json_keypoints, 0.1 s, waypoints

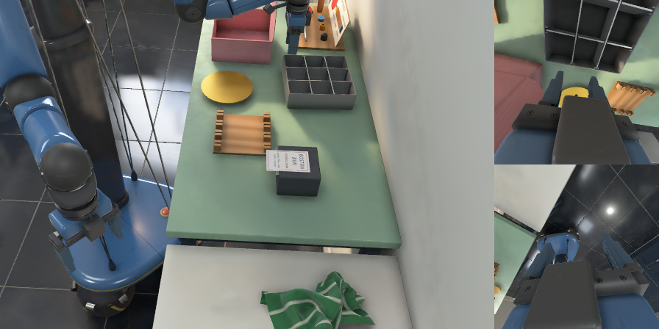R 562 -343 209, 0 0 -100, 0 -100 0, 94. L 314 537 155, 0 0 -100, 72 -69 0, 50. Base. Camera 1092 -522 980, -45 51 -73, 72 70 5
{"right": {"points": [562.3, -342.9, 328.6, 562.2, -285.9, 208.6, 562.2, -399.9, 208.6]}, "left": {"points": [315.0, 537.1, 274.9, 339.7, 512.5, 154.9, 289.3, 560.9, 154.9]}, "base": [0.0, 0.0, 0.000]}

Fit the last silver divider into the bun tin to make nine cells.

{"done": true}
